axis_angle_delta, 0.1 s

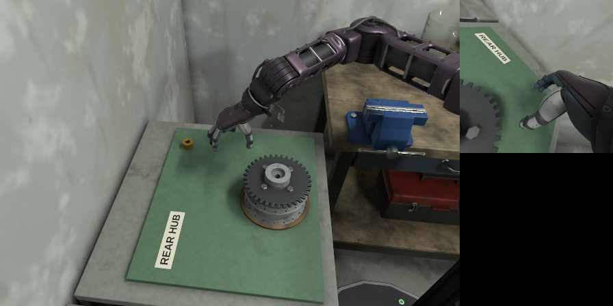R 552 -210 123, -2 1 -100, 99 12 -1, 65, tips 13 0 105, 20 78 106, 6 78 105, -8 34 53, -19 34 48. Base. Camera 482 349 693, 9 -68 -73, -99 -12 -1

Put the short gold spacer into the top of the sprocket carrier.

position: 4.4 -2.8 -1.2; rotation: -0.05 -0.08 -1.00 6.3; gripper: 6.5; thumb: 0.0 0.0 0.0; index: 0.0 0.0 0.0; middle: 0.0 0.1 0.0; ring: 0.0 0.0 0.1; little: 0.1 0.0 0.2
base: 0.0 0.0 0.0
